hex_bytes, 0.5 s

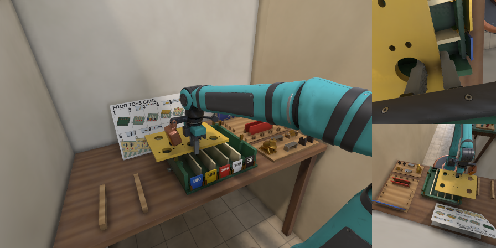R 13 410 606, -2 100 -1, 41 0 -91, 21. Base. Camera 1354, -2 43 90, 100 6 0

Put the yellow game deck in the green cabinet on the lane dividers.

BFC6E482C80F7EC7FAFFF800800800
